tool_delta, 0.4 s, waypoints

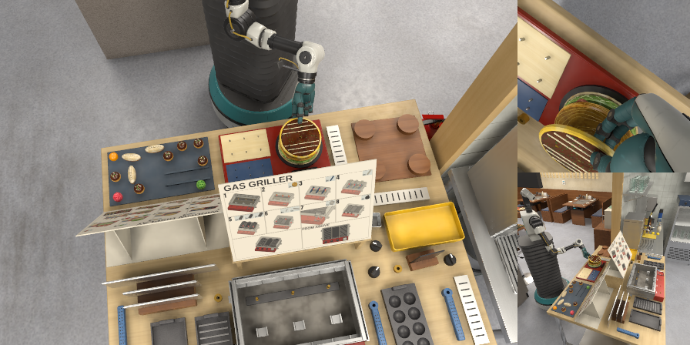R 111 1436 763, 0 16 -99, -15 98 15, 3, tips 15 38 123, 23 56 124, 5 55 124, -10 43 56, -22 42 51. Base. Camera 1538, -2 93 37, 100 2 0

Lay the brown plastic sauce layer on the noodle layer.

R499506501497502507497t500520491i498494497m500494498r500500500l501500500 B500500500
